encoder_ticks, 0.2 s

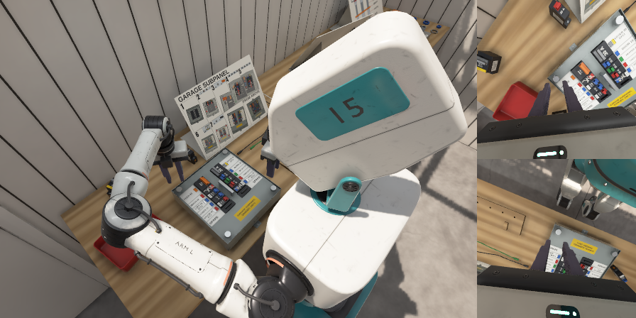R joints 132 34 -116 131 -64 69 70, 304 -123 185, 0 0 -100, -23 97 0, 32. L joints 109 20 -114 75 -68 79 -167, 543 122 156, 0 0 -100, -58 -81 0, 32. Torso joints 348. Base. Camera 20 335 946, 42 -43 -80, -73 -69 -1
3546,2439,724,3540,1323,2836,2848,32,3289,2278,754,2896,1275,2952,148,32,348,0,0,2048

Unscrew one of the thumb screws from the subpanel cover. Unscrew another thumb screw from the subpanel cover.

3574,2415,671,3562,1320,2778,3150,32,3288,2277,754,2894,1275,2952,147,32,349,0,0,2048
